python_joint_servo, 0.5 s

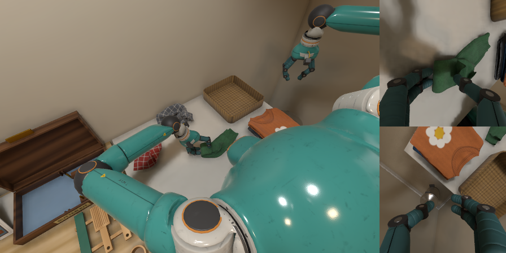R joints 134 114 -120 120 103 -87 -17, 328 -439 1032, 0 -1 -100, 71 70 -1, 32, tips 0 -25 145, 12 24 147, -12 24 147. L joints 74 50 -79 108 -84 55 -49, 357 23 828, -21 -46 -86, -36 -79 50, 39, tips 0 29 145, 12 -27 146, -12 -27 146. Torso joints 474. Base. Camera 1 254 1545, 55 -27 -79, -53 -85 -8
right.servo_j([2.336, 1.982, -2.097, 2.088, 1.797, -1.526, -0.300])
right.gripper.move(0.032)
right.move_thumb(0.000, -0.025, 0.145)
right.move_index(0.012, 0.024, 0.147)
right.move_middle(-0.012, 0.024, 0.147)
left.servo_j([1.300, 0.868, -1.375, 1.882, -1.470, 0.963, -0.850])
left.gripper.move(0.039)
left.move_thumb(0.000, 0.029, 0.145)
left.move_index(0.012, -0.027, 0.146)
left.move_middle(-0.012, -0.027, 0.146)
torso.move(0.474)
base.move(0.000, 0.000, 0.000)

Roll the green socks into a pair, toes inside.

right.gripper.move(0.031)
right.move_index(0.012, 0.023, 0.147)
left.servo_j([1.299, 0.867, -1.376, 1.881, -1.473, 0.961, -0.849])
left.gripper.move(0.029)
left.move_thumb(0.000, 0.022, 0.145)
left.move_index(0.012, -0.022, 0.146)
left.move_middle(-0.012, -0.022, 0.146)
